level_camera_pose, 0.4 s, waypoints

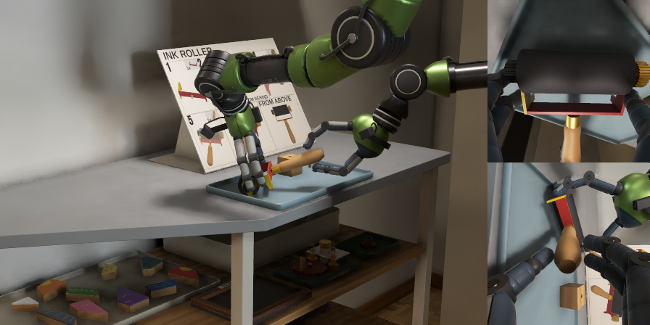R 149 392 1611, -92 38 6, -36 -90 23, 32, tips 0 -25 146, 12 24 147, -12 24 147. L 34 430 1612, 32 95 -2, 13 -3 99, 109, tips 0 67 146, 12 -66 147, -12 -52 147. Base. Camera 473, 0 25 97, 100 -1 0
R537598653408538506464410523032t500500500i500500500m500500500 L509607653532595498513497599109t500500500i500500500m500500500 B500500500

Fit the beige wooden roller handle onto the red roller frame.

R537597653408539507467432434032i500499500 L509607653533595499513497599095t500477504i500521503m500522499
